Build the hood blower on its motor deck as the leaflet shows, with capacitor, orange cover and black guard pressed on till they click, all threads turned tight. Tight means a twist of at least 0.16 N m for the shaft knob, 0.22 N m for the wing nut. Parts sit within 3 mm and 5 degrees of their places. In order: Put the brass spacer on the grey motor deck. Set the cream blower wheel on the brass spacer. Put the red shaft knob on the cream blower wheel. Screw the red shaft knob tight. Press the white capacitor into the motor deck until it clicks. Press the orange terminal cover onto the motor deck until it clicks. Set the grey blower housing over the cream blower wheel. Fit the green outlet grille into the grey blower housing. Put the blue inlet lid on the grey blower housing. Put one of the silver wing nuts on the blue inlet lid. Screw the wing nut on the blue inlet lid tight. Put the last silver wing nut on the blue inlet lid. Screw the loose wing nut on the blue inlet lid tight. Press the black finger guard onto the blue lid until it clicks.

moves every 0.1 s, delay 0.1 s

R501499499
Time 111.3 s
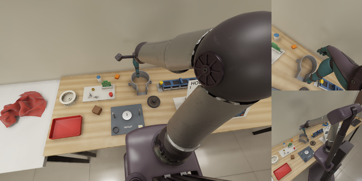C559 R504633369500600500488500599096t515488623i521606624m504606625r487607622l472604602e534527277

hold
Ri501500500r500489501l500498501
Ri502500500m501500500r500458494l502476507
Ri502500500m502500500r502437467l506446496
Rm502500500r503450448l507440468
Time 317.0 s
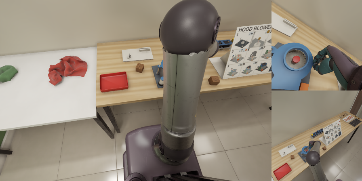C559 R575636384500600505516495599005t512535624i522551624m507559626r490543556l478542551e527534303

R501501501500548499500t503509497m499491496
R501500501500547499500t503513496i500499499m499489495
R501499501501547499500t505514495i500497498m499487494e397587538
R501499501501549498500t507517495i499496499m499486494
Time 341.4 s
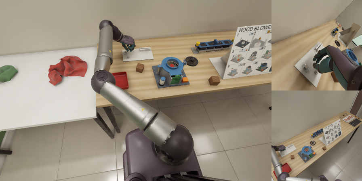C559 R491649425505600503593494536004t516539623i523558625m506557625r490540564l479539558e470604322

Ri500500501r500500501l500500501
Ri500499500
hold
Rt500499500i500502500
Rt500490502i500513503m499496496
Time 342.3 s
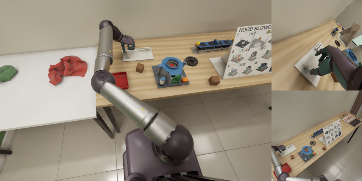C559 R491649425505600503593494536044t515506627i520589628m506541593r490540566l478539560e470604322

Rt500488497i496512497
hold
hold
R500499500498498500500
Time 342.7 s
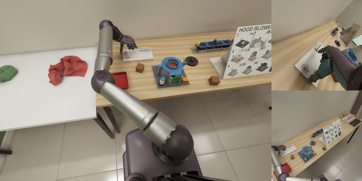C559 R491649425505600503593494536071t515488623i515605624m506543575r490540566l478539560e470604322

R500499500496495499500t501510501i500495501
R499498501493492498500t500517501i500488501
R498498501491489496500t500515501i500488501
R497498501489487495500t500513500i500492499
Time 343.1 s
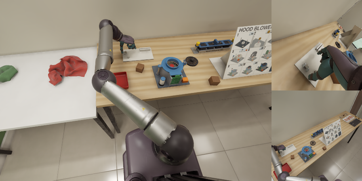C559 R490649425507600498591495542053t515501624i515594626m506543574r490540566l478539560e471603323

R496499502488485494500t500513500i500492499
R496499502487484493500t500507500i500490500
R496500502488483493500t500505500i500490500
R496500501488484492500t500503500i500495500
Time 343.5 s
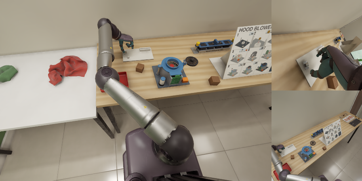C559 R489649425515598486582495557035t515513624i515582626m506543574r490540566l478539560e474603326

R495500501489484492500t500501500i500499500
R495500501489484491500t500506500i500495500m500500499r500500499l501501499
R495500501489484490500t500501500i500497500r501500500l501500500
R495500501489483490500t501507499i501491499m500500498r500500499l500500499
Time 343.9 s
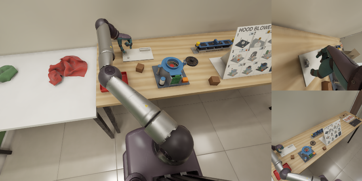C559 R488649426528593477570496572028t515517624i515577626m506543574r490540566l479539559e476604329

R495500501490483489500t500498500i500502500m500500501r500500501l500500501
R496500501491484489500
R495500500492484488500
R495500500492484488500
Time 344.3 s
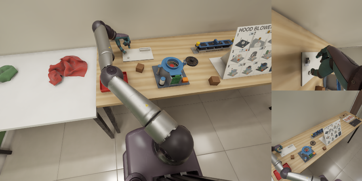C559 R486649426544586474555498584029t515517624i515577626m506543574r490540566l479539560e478606330

R495501499492483488500e493513495
R495501499493483488500e490513494
R495501499494484487500
R495501499495484487500
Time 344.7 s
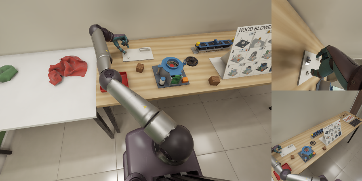C559 R485649427560576476537499593030t515516624i515578626m506543575r490540566l479539560e476609329

R495501499496484486500
R495500499496484486500
R496500498497484486500
R497501498497486488500
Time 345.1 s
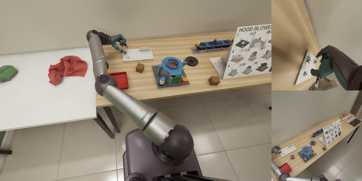C559 R483649427575564485520500598030t515516624i515578626m506543575r490540566l479539560e471613324

R498501498498488490500
R499500499499492493500
R500500499500495496500
R500499499500497498500
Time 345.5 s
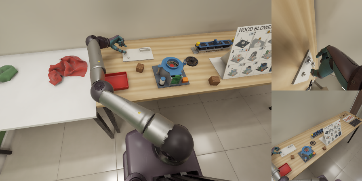C559 R483649427583555494507500600030t515516624i515578626m506543575r490540566l479539560e467616318

hold
hold
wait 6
R501505499
R501511498
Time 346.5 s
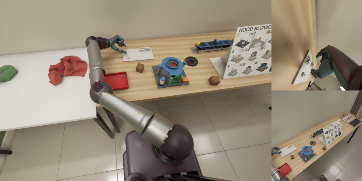C559 R483649427584554495505500600030t515516624i515578626m506543575r490540566l479539560e466616317

R501516498
R501517498501499500500
R501514499
R501511499
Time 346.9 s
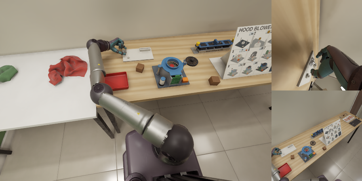C559 R483654427584554496505500600030t515516624i515578626m506543575r490540566l479539560e466618317

hold
hold
hold
Rt500505500i500495500
hold
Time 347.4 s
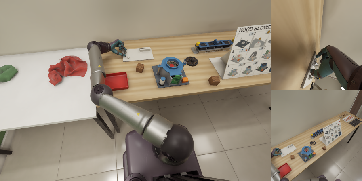C559 R483656427584554497504500600030t515516624i515578626m506543575r490540566l479539560e465620316

Rt500505500i500495500
Rt500504500i500494500
Rt500504500
Rt500504500i500494500
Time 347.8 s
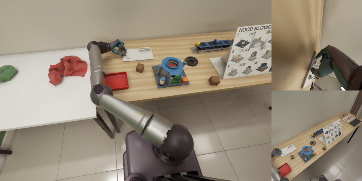C559 R483656427584554497504500600021t515521624i515572626m506543575r490540566l479539560e465620316

Rt500501500i500499500
Rt500503499i500495499m500500499r500500499l500500499
Rt501508498i501491497m500500497r500500497l500500497
Rt501511498i502488497l501500497
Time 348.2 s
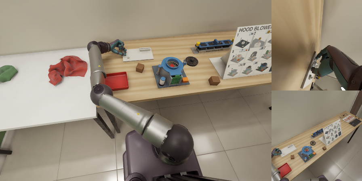C559 R483656427584554497504500600019t515523624i515569626m506543574r490540566l479539560e466620316

Rt501511498m500500497r500500497
R501496499500500501500t501512498m500500497r500500497l501501497
R502493499500500502500m500500497r500500497
R502492499500500505500m500500497r500500497l500500498
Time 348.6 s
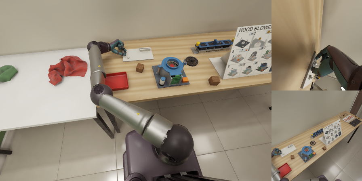C559 R483656427584554496504500600017t515524624i516568625m506543570r490540562l479539556e465620316

R502493499500500508500m500500497r500500497l500500498
R503494500501500511500
R504496500501500514500m500500497r500501497l500501498
R505495500501500518500
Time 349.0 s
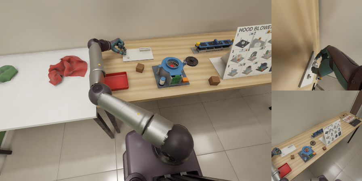C559 R483654427580560497504500600017t515524624i516568625m506543567r490540559l479540553e465616315

R505495499501500520500e497476496
R505494499501500522500m500501498r500501499l500501499e498473496
R505495499501500523500e500472497
R506494500501500523500e502469498
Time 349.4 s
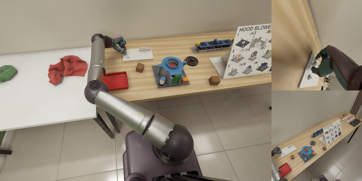C559 R483653427565576497505500600017t515524624i516568625m506544564r490541557l478541552e463608313

R506495500501500523500i500489497m500501499r499501499e504469499
R506495500501500523500
R507495500501500523500
R507495500501500523500
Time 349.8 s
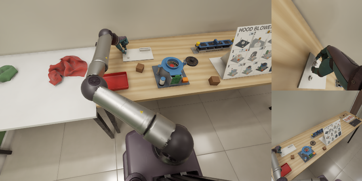C559 R484653428543590498505500600018t515524624i515568625m506545563r490542556l478542551e464598312

R507496500501500523500
R506496500501500523500
R507497500501500523500
R506498500501500523500
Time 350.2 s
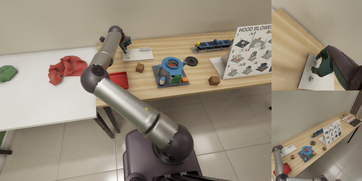C559 R485652428519598499504500600018t515524624i515568625m506545562r490542556l478542551e469586314

R507499500501500523500e526469511
R506500500501500523500
R507500500501500523500
R506500499501500523500
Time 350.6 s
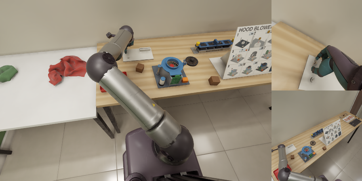C559 R485652428492600500504501600018t515524624i515568625m506545562r490542556l478542551e477575317

R507500499501500523500
R506500499501500523500
R506501500501500523500
R506501500501500523500e530493518
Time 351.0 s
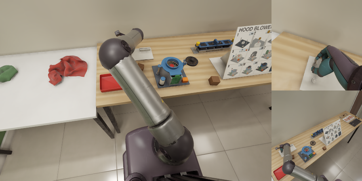C559 R486653428467594501504501600018t515524624i515568625m506545562r490542556l478542551e489566322

R506501500501500522500e527497517
R505500500501500520500
R505500500501501517500
R504500500501500514500t500511497r500501500
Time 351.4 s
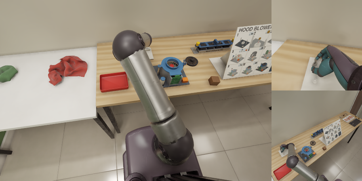C559 R487653429445583502504501600018t515524624i515568625m506545562r490542556l478542551e498564328

R504501499501500511500
R502501499501500508500
R502500499500500506500
hold
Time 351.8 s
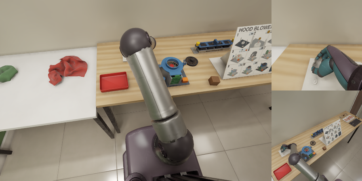C559 R487653429434575503504500600018t515524624i515568625m506545562r490543556l478542551e503565331

hold
hold
hold
hold
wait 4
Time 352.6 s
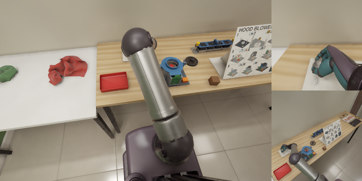C559 R487653429432573502504501600018t515524624i515568625m506545562r490543556l478542551e504565331

R501502499
R500504499501500500500
R501506499
R501505499
R502504499
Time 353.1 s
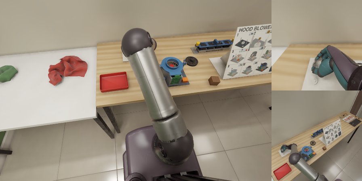C559 R487655429432573503504500600018t515524624i515568625m506545562r490543556l478542551e504566332

R503502499t500508498i502492498
R503501499t500503500i501497500
Rt500499500i500501500
Rt500497500i499503500
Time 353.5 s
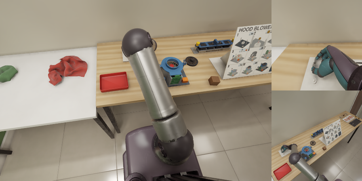C559 R487656429432573503504500600019t514523624i515569625m506545562r490543556l478542551e504566332

Rt500495500i499505500
Rt500493500i500508500m500499505r500499502l500499501
Rt500493500m500498507r500498506l501498505
Rt501494500m500498507r500499504l500499504
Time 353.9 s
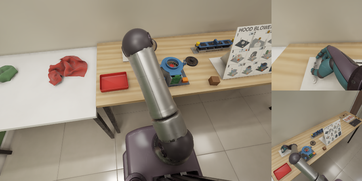C559 R488656429432573503504500600028t515517624i514575625m506544565r490542557l478541552e504566333

R501498499t500498500i500501500m500500506l500499503
R501492499500501499500t500502500m500500505r500500502l500500502
R501485499
R500484499500503496500r500500502l501500502
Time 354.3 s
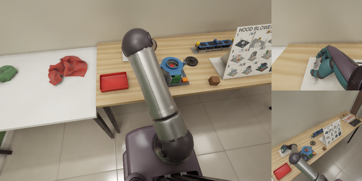C559 R488655429432573503505500600031t515515624i515578625m506543573r490541562l478540557e504566332

R500487499500505494500r500500502
R500490499499508490500r500500502l500500502
R500492498499511487500r500500502
R499491498497513484500l500500501e472494476
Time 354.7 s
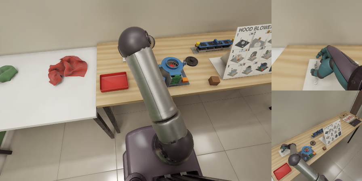C559 R488651429438578507511500599029t515516624i515578625m506543574r490541564l478540559e502562328

R498490498497515482500r500499501e464499473
R497489499496516480500r500499501e455510472
R497489499495517480500e446524472
R497489500494517479500
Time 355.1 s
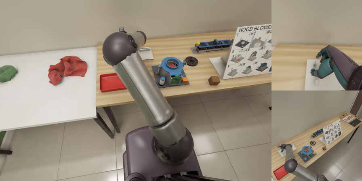C559 R487649429457589512527500596029t515516624i515578625m506543574r490540566l478540559e492561320

R497488500493518480500
R498489500492518480500
R498490500492517482500
R499491500492515484500
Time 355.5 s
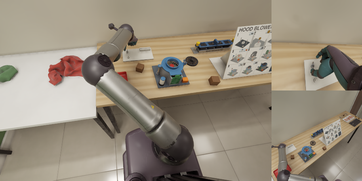C559 R487645429480598510545500589029t515516624i515578625m506543574r490540566l478540559e474574313

R499493500492513486500
R500494500493511489500
R500496500494508492500
R501497500496505495500
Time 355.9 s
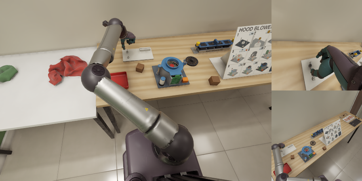C559 R487643429497600503558499582029t515516624i515578625m506543574r490540566l478540559e469586314

R501498499498503497500
hold
hold
hold
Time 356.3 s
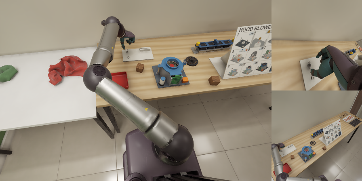C559 R488643429501600501561499579029t515516624i515578625m506543574r490540566l478540559e469589316

hold
Rt500497501i501504501m500500505
Rt500489502i503513502m499504523
Rt500479500i505522500m498527543
Rt500477498i506522498m499552543
Rt500483497i506514497m500555525
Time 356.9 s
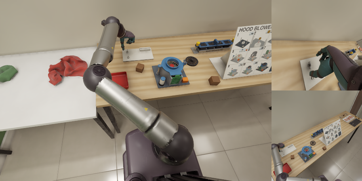C559 R487643429501600501561499580050t515505626i517591627m505549600r490540566l478540559e469589316

Rm502537507
Rm502517500
Ri501501500
hold
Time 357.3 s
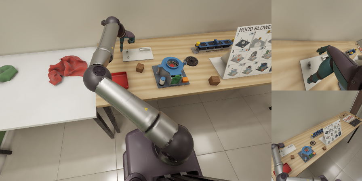C559 R487643429501600501561499580096t515488623i523605624m506605626r490540566l478540559e469589316

hold
R501496499500495500500
R501493500500488500500t500510502i500495501m500494500
R502492500500477500500t500517502i500488501m500488500
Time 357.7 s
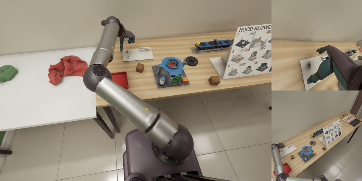C559 R487643429501600500559499581096t515488623i524606624m507606625r490540566l478540559e469589316

R503494500501468500500t500516501i500487501m500488500e511466494
R503495500501459500500t500511500i500489500m500488500e521456498
R503497501502454500500t500511500i500489500m500488500
R503498501502451500500t500514500i500489500m500488500
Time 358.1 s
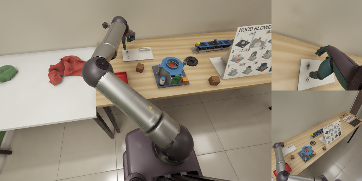C559 R488641429500600501525499597069t515507625i524590626m507591625r490540566l478540559e473579314

R503499501502450500500t500514500i500489500m500488500
R503498501502450500500t500510500i500489500m500488500e562462524
R502497501503450501500t500507500i500488500m500488500
R502497501503450501500t500501499i500498499m500498499
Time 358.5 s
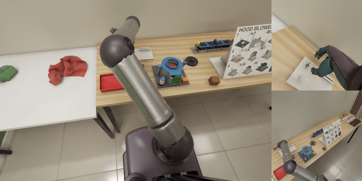C559 R488641430500600502470498595038t515522625i524575626m507575625r490540566l478540559e490562319

R503497501502450502500t501507498i500496499m500497499r500500498l501500498e550503534
R503498502501450502500t500501500i500498500r500500501l501500500
R504499502501452502500t500504500i500495500m500495500r500500499l501500500
R504499501501458502500t500506499i499495499m500495499r500500497l500500498
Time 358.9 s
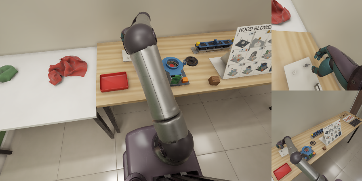C559 R488640431497600503424495565029t515526624i524570625m507571625r490540566l479539559e506560329

R504500500500465502500t500499500i500499500m500501500r500500501l500500501
R503500499500475501500m500500501r500500502
R502500499500484501500r500500502l500500502
hold
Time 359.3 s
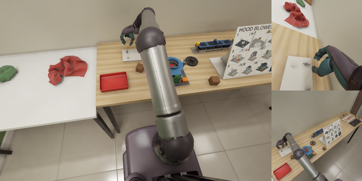C559 R489640431494600503405494532027t515526624i524568625m507569625r490540566l479539559e515568338

hold
R501500499499499500500
hold
hold
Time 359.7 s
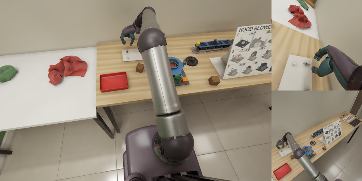C559 R489640431494600502404494527028t515525624i524568625m507568625r490540566l479539560e517570340

hold
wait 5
R499507496
R498515494501501500500
R496524491e491501498
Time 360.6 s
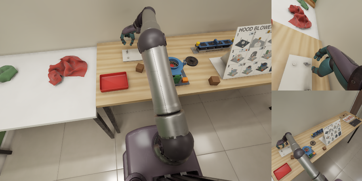C559 R489641431494600502404494527028t515525624i524568625m507568625r490540566l479539560e517571340

R495528491501502500500
R496528492
R498525495
R500519498
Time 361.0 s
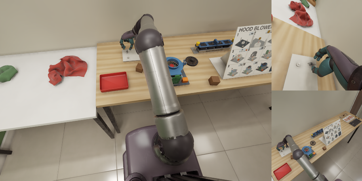C559 R487650429494600502404494529028t515525624i524568625m507568625r490540566l479539560e514571340

R501514499
hold
hold
hold
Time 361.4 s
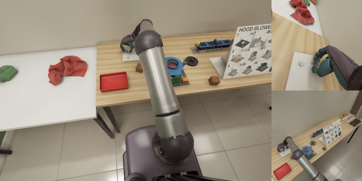C559 R487655428494600502405494529028t515525624i524568625m507568625r490540566l479539560e514573340

Rt500510500i500490500m500495500
hold
Rt500504500i500495500m500495500
Rt500503500i500497500m500495500
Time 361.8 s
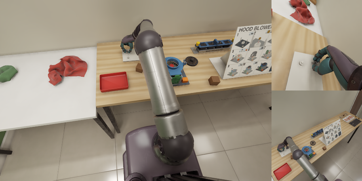C559 R487655428494600502404494529014t515533624i524560625m507564625r490540566l479539560e514573341

Rt500500499i500499500m500499500
Rt501505499i499496499m500498499r500500499l500500499
Rt501511497i499494498m499496498r500500497l500500497
Rt501514496i499493497m499494497l501500497
